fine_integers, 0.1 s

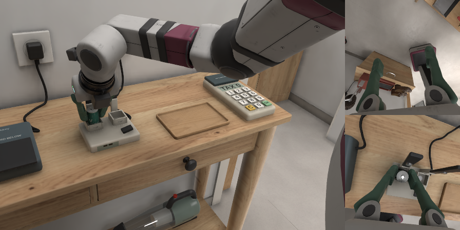R 468 -496 63, 33 -33 -88, -71 -71 0, 23. L 562 212 103, 0 0 -100, 0 -100 0, 100. Camera 156 29 454, 19 -81 -55, -96 -27 7
46841,-49611,6313,26590,-11043,6642,2335,56153,21216,10281,-31407,22,3,10000

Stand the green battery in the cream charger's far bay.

46854,-49627,6194,26601,-11067,6625,3848,56179,21211,10279,-31406,26,10,10000
